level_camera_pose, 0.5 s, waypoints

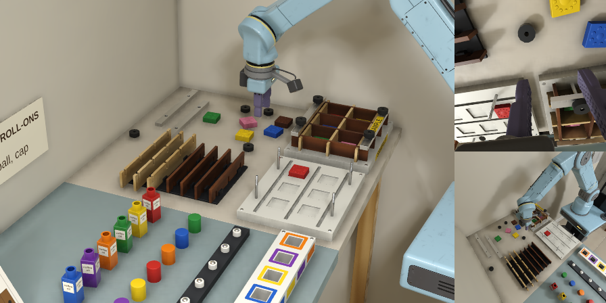R 77 746 1558, 0 100 0, 38 0 93, 45. Camera 855, 0 48 88, 100 -1 0
R519686639500600500538500593045

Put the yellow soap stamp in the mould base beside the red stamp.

R513702651500600500537500593045
